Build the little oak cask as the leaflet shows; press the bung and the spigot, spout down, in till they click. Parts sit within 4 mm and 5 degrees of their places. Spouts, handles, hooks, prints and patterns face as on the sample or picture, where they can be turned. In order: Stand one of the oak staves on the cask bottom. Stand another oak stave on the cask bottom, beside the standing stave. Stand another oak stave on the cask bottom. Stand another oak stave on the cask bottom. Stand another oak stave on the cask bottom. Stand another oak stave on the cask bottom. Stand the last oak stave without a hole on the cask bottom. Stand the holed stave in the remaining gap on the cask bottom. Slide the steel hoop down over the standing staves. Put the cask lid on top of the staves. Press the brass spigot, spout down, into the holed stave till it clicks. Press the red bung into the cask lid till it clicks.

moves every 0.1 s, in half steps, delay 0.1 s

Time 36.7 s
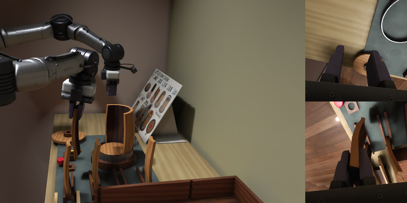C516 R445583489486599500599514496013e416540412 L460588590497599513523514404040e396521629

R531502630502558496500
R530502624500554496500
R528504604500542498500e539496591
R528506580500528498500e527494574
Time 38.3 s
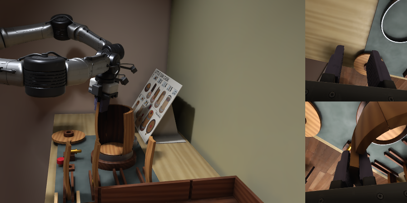C516 R458589527489599507585513450013e434543447 L460588590497599513523514404040e396521629

R500522500500500502500
R500516500
hold
hold
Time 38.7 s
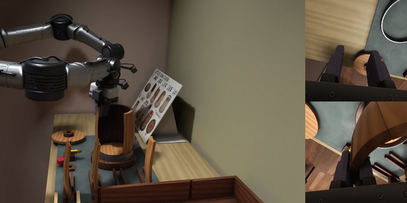C516 R458593527488599507585514450013e434545447 L460588590497599513523514404040e396521629

hold
R500500502500500500517
hold
hold
hold
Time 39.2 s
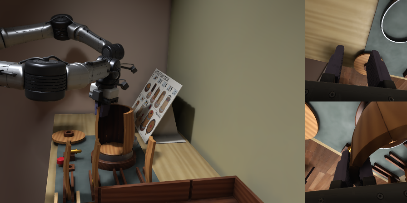C516 R458594527488599507585513450013e434545448 L460588590497599513523514404040e396521629

hold
hold
hold
hold
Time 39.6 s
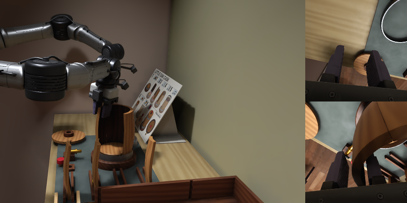C516 R458593527488599507585514450030e434545448 L460588590497599513523514404040e396521629

R502486498
R504462496
R515444488500510500510
R527440473498526498500
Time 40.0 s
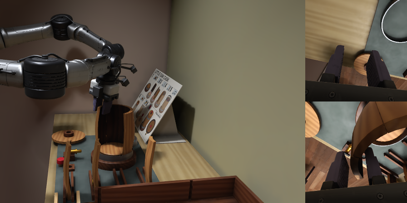C516 R459589526488599507585514449030e434544447 L460588590497599513523514404040e396521629

R545452451495554494500e491468469
R565476427493584493500e485474455
R578494412489604493500e486480459
R581502405487612495500
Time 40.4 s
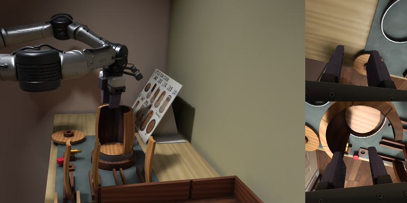C516 R470581515495600507554509416040e432538442 L460588590497599513523514404040e396521629

R579500408487612495500
R579500408486612499500
R577500406486612501500e500494500
R577500408486612505500e503492514
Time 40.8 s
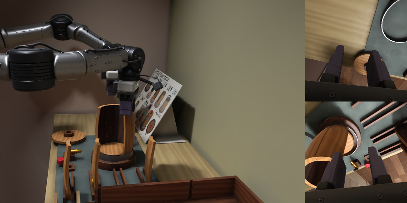C516 R486581495499600499477499403040e430536437 L460588590497599513523514404040e396521629

R575508410489610507500e509496527
R572520414489610509500
R559528428491598509500
R543530447495574507500
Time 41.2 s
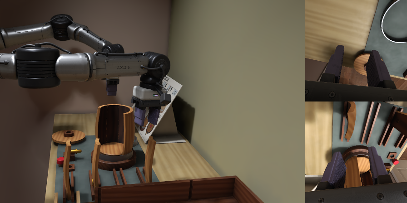C516 R501583477490599495415489449040e432536442 L460588590497599513523514404040e396521629

R527524469496546504500
R511514487498520502500
hold
hold
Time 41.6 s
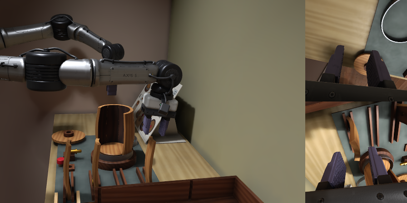C516 R506587471486599497404485475040e434540449 L460588590497599513523514404040e396521629

hold
R498518500500500498496
R496536500500500500490
R494554499500500500500
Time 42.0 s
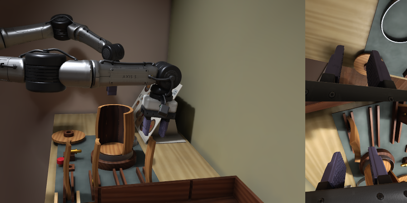C516 R506589471487599496404486475040e434540449 L460588590497599513523514404040e396521629

R494556501
R494548497
R496532498500500500470
R498516500
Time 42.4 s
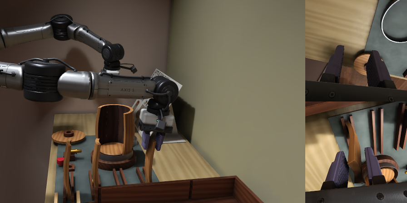C516 R504600471486599496404486475025e434546447 L460588590497599513523514404040e396521629

hold
hold
R500496500
R500478500e498480496
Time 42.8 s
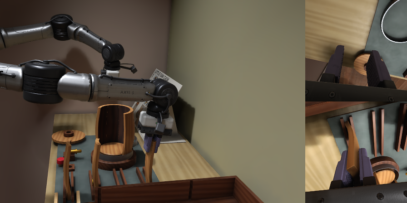C516 R504601471486599496404486475013e433547447 L460588590497599513523514404040e396521629

R500454500
R498422502
R491410507500492500500
R474430521500458500500
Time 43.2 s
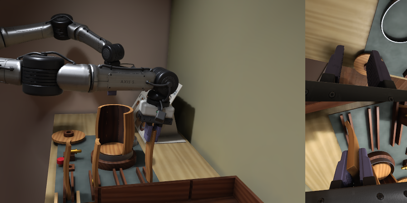C516 R504590471487599496404486475013e433542446 L460588590497599513523514404040e396521629

R457468536500422500500
R444494546502402500500e486486461
R441500550502398500500e486486465
R441500550502398500500
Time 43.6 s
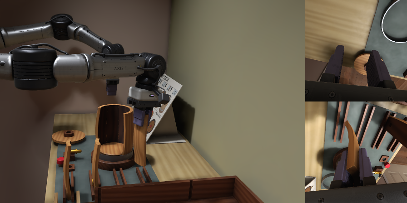C516 R495583479491599490432487428013e431536439 L460588590497599513523514404040e396521629

R441500552502398500500
R441502552502400500500
R443502552502406502500e495498488
R455502553502428502500e500492502
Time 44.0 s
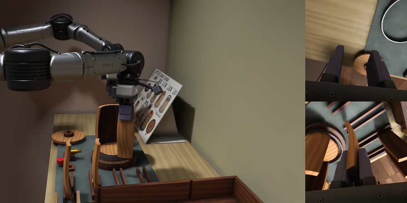C516 R482583489500599488497488401013e429536433 L460588590497599513523514404040e396521629

R469504549500456500500e505494514
R481508546500480500500
R486508540
R494504525
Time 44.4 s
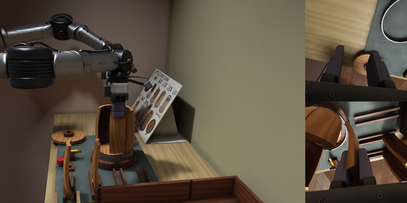C516 R476585499503599489526488404013e430535435 L460588590497599513523514404040e396521629

hold
hold
R500500498
R500502500
R500508504
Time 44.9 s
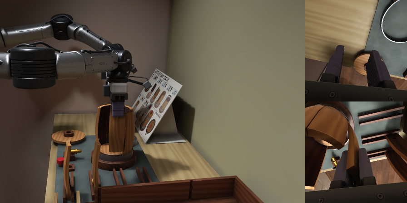C516 R476585501503599489525489404013e430536437 L460588590497599513523514404040e396521629

R501516510498500500500
R501522510
R501524508498500498500
R500524504498500498500
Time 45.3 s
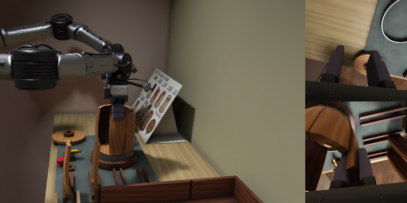C516 R476588503503599488525488404013e431537439 L460588590497599513523514404040e396521629

R500524502
R500520500498500500500
R500516500
hold
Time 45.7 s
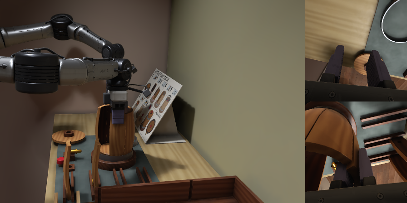C516 R476593503504599487525487404013e431539440 L460588590497599513523514404040e396521629

hold
hold
R502500498500500500517
hold
hold
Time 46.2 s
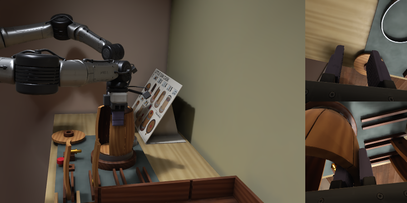C516 R476594503504599487525486404013e432540440 L460588590497599513523514404040e396521629

R500500500
hold
hold
R500488502
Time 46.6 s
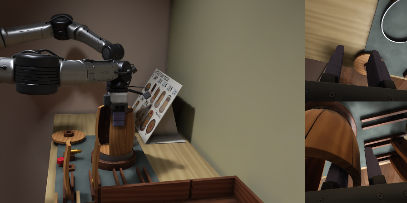C516 R476594503503599487525486404030e432540440 L460588590497599513523514404040e396521629

R498468504
R494448501500506500510
R489436491500514500500
R474444464500536500500e484470463
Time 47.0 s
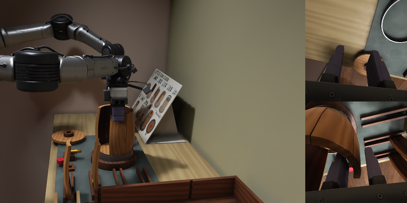C516 R475588504503599487524486404030e431537440 L460588590497599513523514404040e396521629

R457472428500566500500e469482429
R442494401500588500500e457496408
R437502392500596502500e446506399
R437500392500596502500e438502402
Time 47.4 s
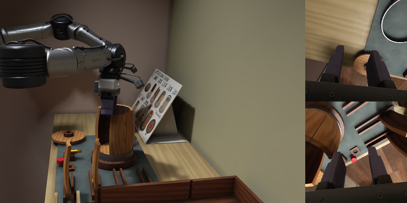C516 R467581491498599487483486402040e426534427 L460588590497599513523514404040e396521629

R439502392500596500500
R439510396500596500500
R442522403500592502500
R454530420500578502500
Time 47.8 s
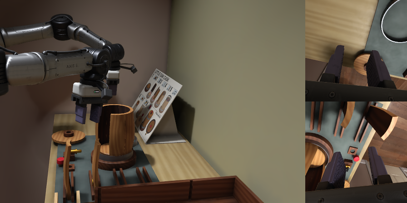C516 R454581469490599491425487436040e411535407 L460588590497599513523513404040e396521629

R466530443498558502500
R481520468498536500500
R493510487500516500500
R500502496
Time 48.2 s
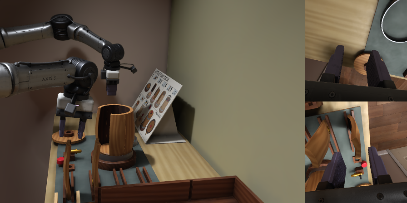C516 R447587456486599496404486474040e400539396 L460588590497599513523514404040e396521629

hold
hold
R498518500500498500496
R496536498500498500490
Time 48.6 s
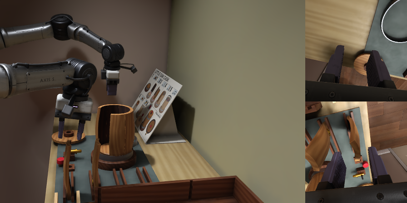C516 R447587456486599497404486476040e399539396 L460588590497599513523514404040e396521629

R492552499
R492556499
R494548499e502506500
R496534498500500500470
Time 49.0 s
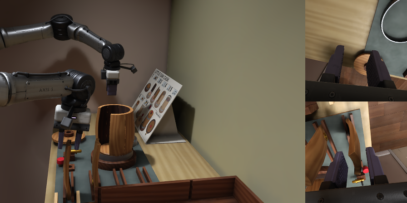C516 R446597455486599497404486475030e399542395 L460588590497599513523514404040e396521629

hold
R498506500
hold
R500496500
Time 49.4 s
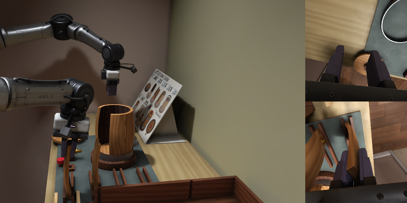C516 R445601455486599496404486475013e399542395 L460588590497599513523514404040e396521629

R500478500
R502452500
R503420506500498500500
R506406520500490500500
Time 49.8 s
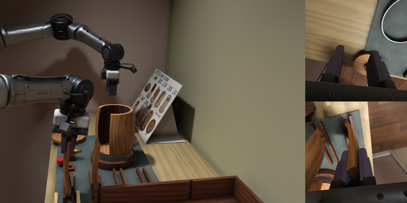C516 R445596455486599497404486475013e398541395 L460588590497599513523514404040e396521629

R520432560500468500500
R532472597500446498500e577478569
R536498621500436498500
R536500621502434498500
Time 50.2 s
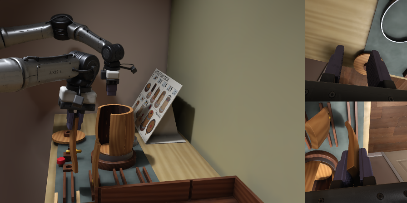C516 R449583466488599494412486455013e407536402 L460588590497599513523514404040e396521629

R536502617502436500500
R535502611502440498500
R533504593502458498500
R529506569502476500500
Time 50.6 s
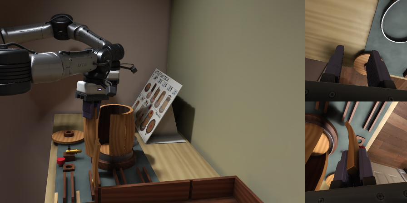C516 R456583491493599490440487421013e423535422 L460588590497599513523514404040e396521629

R525506550502490500500
R520506538e518494540
R512504523e511492525
Re503496508
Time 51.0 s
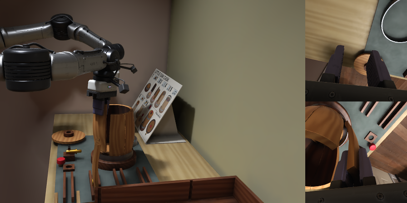C516 R461585503494599490450488414013e429536434 L460588590497599513523514404040e396521629

hold
hold
hold
hold
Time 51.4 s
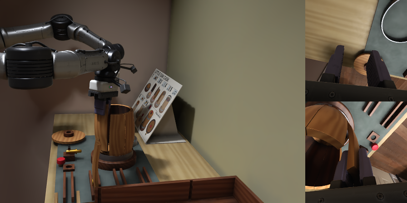C516 R462585504494599490450489414013e429535435 L460588590497599513523514404040e396521629

R504508504498498500500
R509518505
R509522507498500500500
R506522503498500500500
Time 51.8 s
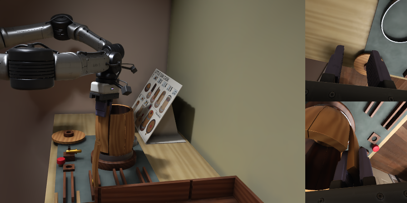C516 R463587505494599489450488414013e430536436 L460588590497599513523514404040e396521629

R502524502
R500526502
R500522500498500502500
R502514500
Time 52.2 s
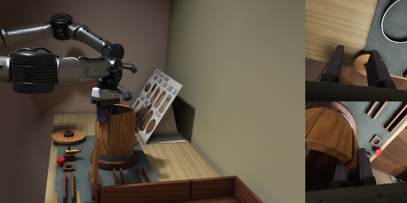C516 R463592505494599488450487414013e430538437 L460588590497599513523514404040e396521629

R500508498
hold
hold
R500500500
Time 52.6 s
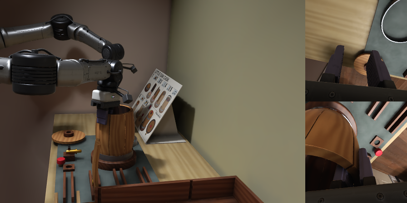C516 R464594505493599488450487414013e431539437 L460588590497599513523514404040e396521629

R500500500498500500517
hold
hold
hold
hold
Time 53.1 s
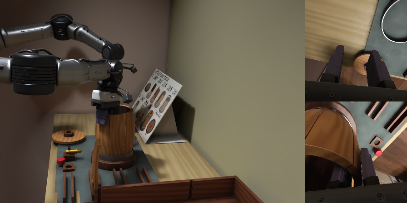C516 R464594505493599488450486414023e431539438 L460588590497599513523514404040e396521629

hold
R500496500 L502504498500500500485
R502478502 L507520491
R504456502500502500510 L514542482
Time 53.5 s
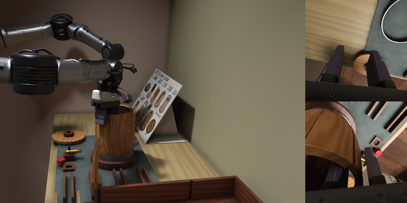C516 R464594505493599488450486414030e431539438 L460588590497599513523514404040e396521629

R505440491500508500500 L525570469e528542461
R505438471500516500500 L532592461e537556444
R505458431500534500500 L536604454e536570436
R506484397500550500500 L534600456e530576437
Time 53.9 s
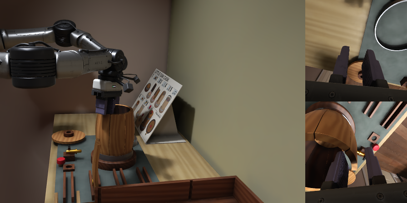C516 R465583503493599488446486417035e430534436 L465601585497599513523514404025e402529621

R506500377500560500500 L525580465502500500500e521562446
R506504375500562500500 L518554478e512540459
R504516381500560500500 L511526491
R503528393500554502500
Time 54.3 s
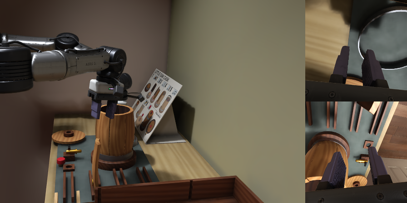C516 R466581483489599491421486440040e421534419 L470617578496599514523515404025e406542610

R502532419500544500500
R503526447500530500500
R503514474500514500500
R501504490500504500500
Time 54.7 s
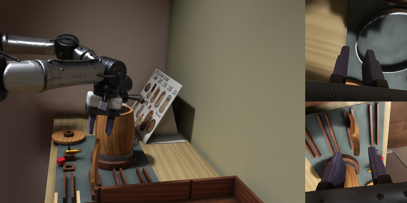C516 R466587462486599496405486474040e413538408 L471619577497599514523515404025e407543609

R500500500
hold
hold
hold
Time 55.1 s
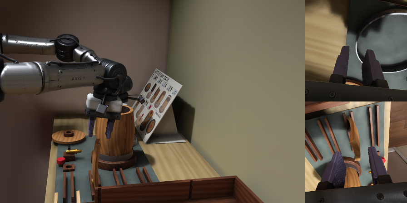C516 R467587461486599497404486476040e412538408 L471619577497599514523515404025e407543609

hold
R498518500500500500496 L500516500
R496536498500500500490 L502534502498500500493
R492554497 L500552504
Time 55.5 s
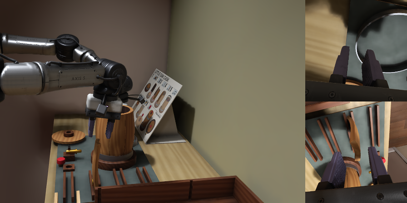C516 R467588461487599497404486476040e412538408 L471620577497599514523514404025e407544609

R492556497 L499556506
R494548499e500510498 L499548506
R496532500500500500467 L501534506500500500482
R498516500 L500518502
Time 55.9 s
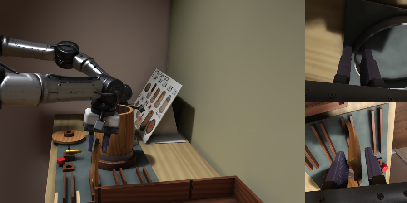C516 R465599460486599497404486476030e412542407 L471630578496599513523514404018e407551607

hold
L500502500
R500498500 L500498500
R500480500 L500480500
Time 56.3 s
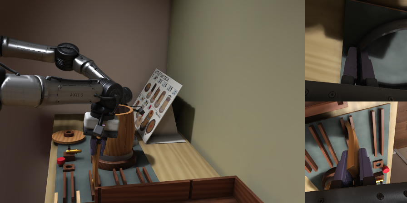C516 R465601460486599497404486476013e412542407 L471632579496599513523514404004e407553607

R500454500 L500454502e501462512
R500422504 L498416502e500434522
R497408514 L492390505
R483430552 L485378508500500500500
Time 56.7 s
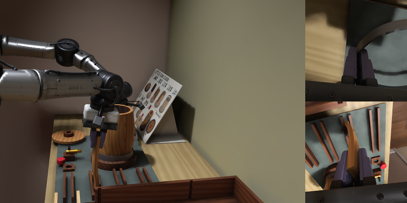C516 R465592461486599496404486476013e411539407 L470624579496599514523514404004e407546609

R469470590 L475378513
R461494612500498498500 L469376515e474414545
R461500614e539492552 L469378515e472416539
R461500614e542490558 L471380513e469424535
